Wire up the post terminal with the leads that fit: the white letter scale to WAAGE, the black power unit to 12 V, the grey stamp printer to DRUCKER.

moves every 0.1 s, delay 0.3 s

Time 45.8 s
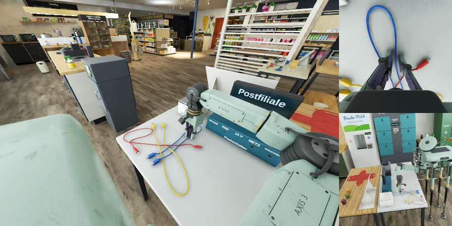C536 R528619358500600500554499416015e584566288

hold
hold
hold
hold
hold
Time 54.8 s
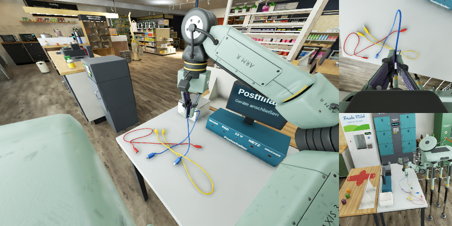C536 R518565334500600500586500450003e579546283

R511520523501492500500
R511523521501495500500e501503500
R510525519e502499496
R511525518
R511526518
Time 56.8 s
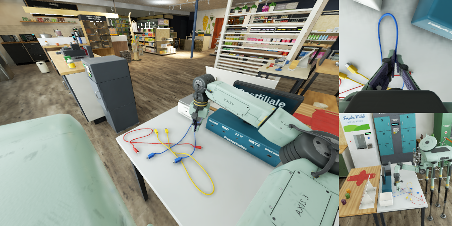C536 R535612363500600500587500452003e584565289

R502508501
hold
hold
hold
R498496499500501500500
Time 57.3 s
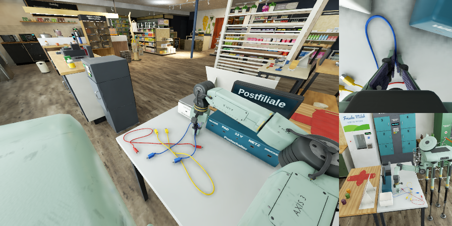C536 R537619364500600500584500445003e585568288

R497491496
R495482492500501500500
R494475489500502500500
R492468486500503500500
R491464484500503500500
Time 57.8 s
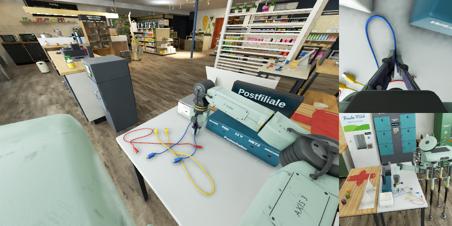C536 R536616363500600500583500445003e585567288

R490463483500503500500
R489464482499503501500
R488467482499503501500
R488468481499503500500
R488469481500503500500
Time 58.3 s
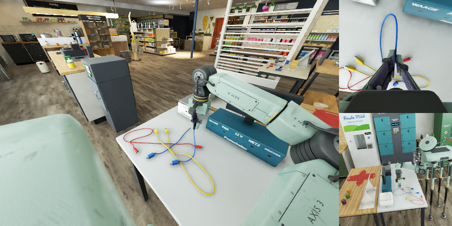C536 R532601356500600501581500441003e584558285

R488469481500503500500
R488470482499504500500
R488470483499504500500
R489469485499504500500
R491468486500504500500
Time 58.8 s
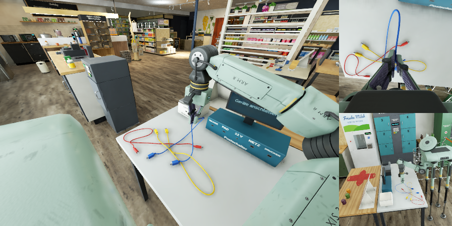C536 R526582346500600501577501436003e583549281

R492470488500504500500
R494470490500505500500
R498472494500504500500
R504477498499503500500
R511482503
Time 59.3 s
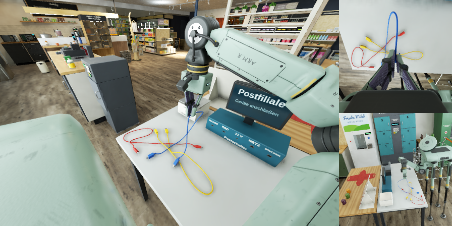C536 R521566338500600501572500431003e579540278

R516485508500501500500e497494497
R518489510
R517491510
R513495508
R508497505
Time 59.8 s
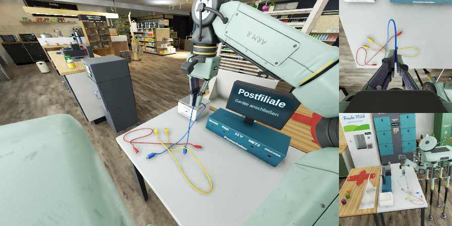C536 R525555339500600500569500428003e576535277

R504498502
hold
hold
hold
hold
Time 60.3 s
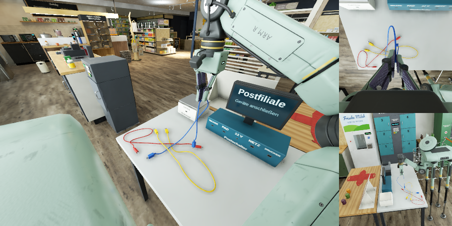C536 R530553342500600500569500428003e575535277

hold
hold
hold
hold
hold
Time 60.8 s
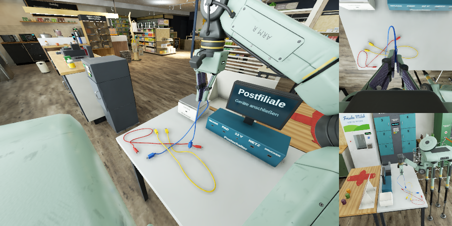C536 R530553342500600500569500428003e575535277

hold
hold
hold
hold
hold
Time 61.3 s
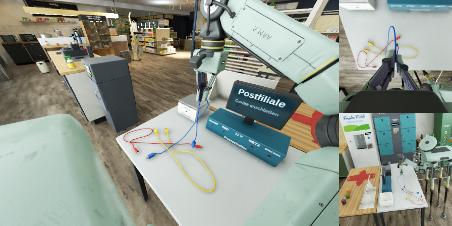C536 R530553342500600500569500428003e575535277

hold
hold
hold
hold
hold
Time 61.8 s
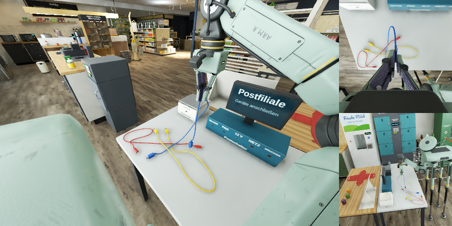C536 R530553342500600500569500428003e575535277

hold
hold
hold
hold
hold
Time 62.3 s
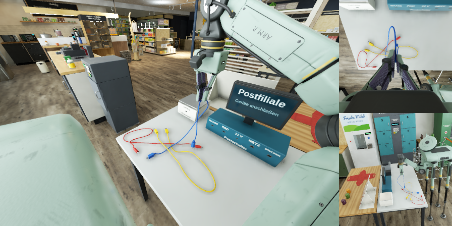C536 R530553342500600500569500428003e575535277

hold
hold
hold
hold
hold
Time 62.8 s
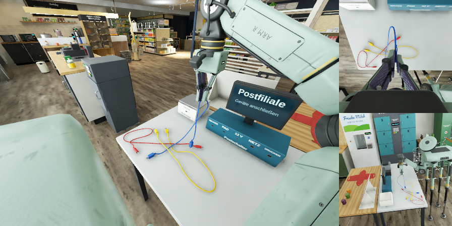C536 R530553342500600500569500428003e575535277

hold
hold
hold
hold
hold
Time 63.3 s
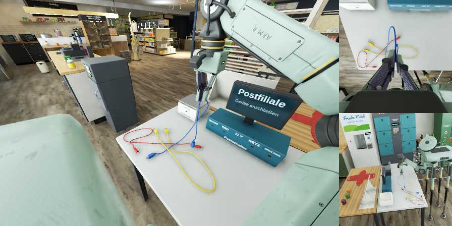C536 R530553342500600500569500428003e575535277

hold
hold
hold
hold
hold
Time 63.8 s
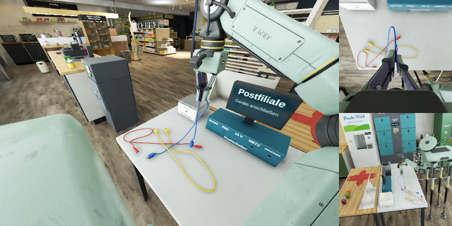C536 R530553342500600500569500428003e575535277

hold
hold
hold
hold
hold
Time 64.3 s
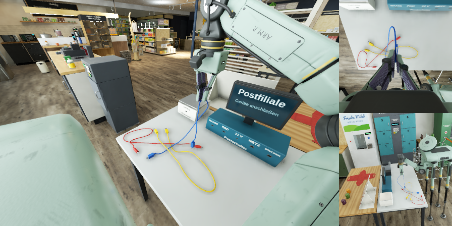C536 R530553342500600500569500428003e575535277

hold
hold
hold
hold
hold
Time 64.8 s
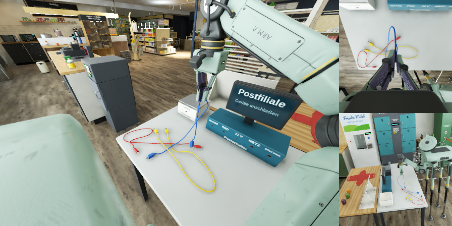C536 R530553342500600500569500428003e575535277

hold
hold
hold
hold
hold
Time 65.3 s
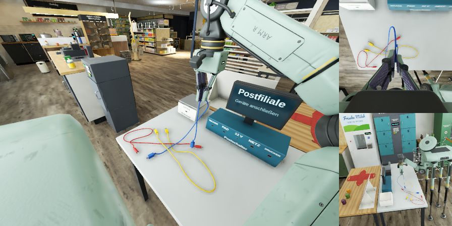C536 R530553342500600500569500428003e575535277

hold
hold
hold
hold
hold
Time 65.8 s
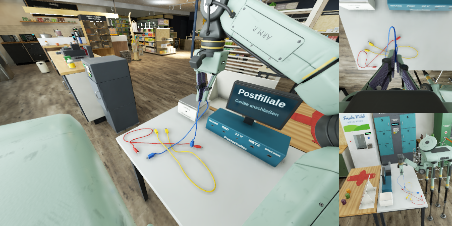C536 R530553342500600500569500428003e575535277

hold
hold
hold
hold
hold
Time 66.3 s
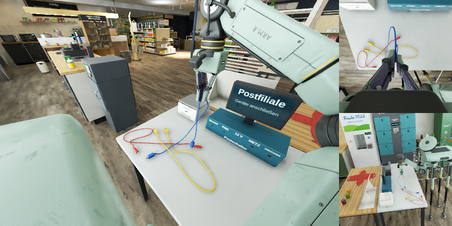C536 R530553342500600500569500428003e575535277

hold
hold
hold
hold
hold
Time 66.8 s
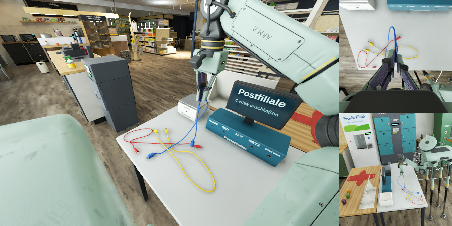C536 R530553342500600500569500428003e575535277

hold
hold
hold
hold
hold
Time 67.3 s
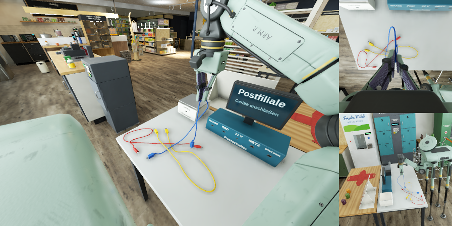C536 R530553342500600500569500428003e575535277

hold
hold
hold
hold
hold
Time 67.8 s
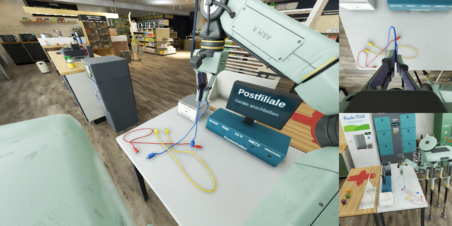C536 R530553342500600500569500428003e575535277

hold
hold
hold
hold
hold
